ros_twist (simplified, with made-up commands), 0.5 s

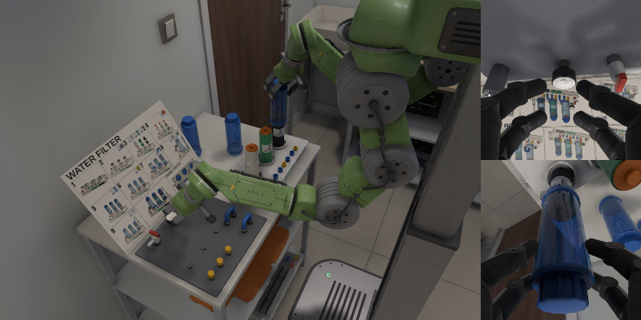R 428 -194 268, 38 -23 -90, 51 86 0, 43, tips 19 -28 146, 18 31 146, -18 30 146, -18 -28 146. L 526 288 107, 56 -10 -82, 18 98 0, 28, tips 18 22 147, 18 -22 147, -18 -22 147, -18 22 147. Base. Camera -12 793 912, 40 -64 -66, -87 -49 -5

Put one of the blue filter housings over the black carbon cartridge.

right_twist: {linear: {x: 0.000, y: 0.002, z: -0.132}, angular: {x: 0.00, y: 0.00, z: 0.00}}
right_gripper: {position: 0.028}
right_thumb: {thumb_x: 0.000, thumb_y: 0.000, thumb_z: 0.000}
right_index: {index_x: 0.000, index_y: 0.000, index_z: 0.000}
right_middle: {middle_x: 0.000, middle_y: 0.000, middle_z: 0.000}
right_ring: {ring_x: 0.000, ring_y: 0.000, ring_z: 0.000}
left_twist: {linear: {x: 0.001, y: 0.000, z: 0.000}, angular: {x: 0.00, y: 0.00, z: 0.00}}
left_gripper: {position: 0.028}
left_thumb: {thumb_x: 0.000, thumb_y: 0.000, thumb_z: 0.000}
left_index: {index_x: 0.000, index_y: 0.000, index_z: 0.000}
left_middle: {middle_x: 0.000, middle_y: 0.000, middle_z: 0.000}
left_ring: {ring_x: 0.000, ring_y: 0.000, ring_z: 0.000}
cmd_vel: {linear: {x: 0.000, y: 0.000}, angular: {z: 0.000}}
